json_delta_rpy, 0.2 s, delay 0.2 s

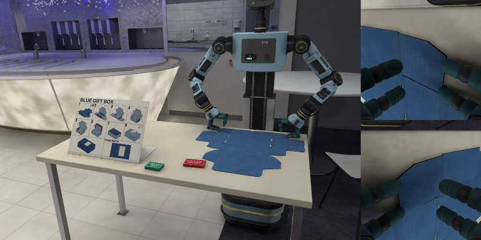R 323 -164 16, 1 60 -80, 1 80 60, 38, tips 19 -28 112, 19 26 111, -19 26 111, -19 -28 112. L 330 176 15, -1 -59 -81, 1 81 -59, 38, tips 19 28 112, 19 -26 111, -19 -26 111, -19 28 112. Base. Camera 1901 187 612, -88 -35 -32, -35 94 -4

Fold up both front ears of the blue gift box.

{"right": {"position": {"x": -0.3, "y": 19.8, "z": 24.4}, "grip": 0.26, "thumb": {"thumb_x": 0.0, "thumb_y": 3.9, "thumb_z": -0.5}, "index": {"index_x": 0.0, "index_y": -4.1, "index_z": -1.5}, "middle": {"middle_x": 0.0, "middle_y": -4.7, "middle_z": -2.3}, "ring": {"ring_x": 0.0, "ring_y": 4.9, "ring_z": -1.2}}, "left": {"position": {"x": -1.2, "y": -19.2, "z": 24.2}, "grip": 0.26, "thumb": {"thumb_x": 0.0, "thumb_y": -2.3, "thumb_z": -1.2}, "index": {"index_x": 0.0, "index_y": 2.0, "index_z": -1.0}, "middle": {"middle_x": 0.0, "middle_y": 2.0, "middle_z": -1.0}, "ring": {"ring_x": 0.0, "ring_y": -2.4, "ring_z": -1.5}}}
